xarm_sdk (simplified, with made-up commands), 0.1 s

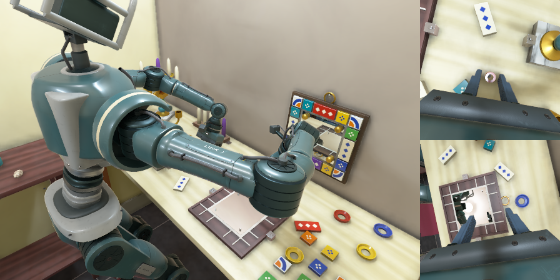R 417 -334 152, 0 42 -91, 100 0 0, 67. L 416 -4 44, -42 0 -91, -1 100 0, 37. Base. Camera -180 -712 707, 57 63 -53, 75 -66 1
right.set_servo_cartesian([417.2, -333.5, 151.7, -179.8, -24.7, 89.8])
right.set_gripper_position(517)
left.set_servo_cartesian([416.4, -4.4, 43.9, 179.8, -25.1, -179.4])
left.set_gripper_position(287)
base.move(0.0, 0.0, 0.0)

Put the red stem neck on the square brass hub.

right.set_servo_cartesian([417.1, -333.5, 151.8, -179.8, -24.7, 89.8])
left.set_servo_cartesian([416.3, -4.4, 40.9, 179.8, -25.0, -179.4])
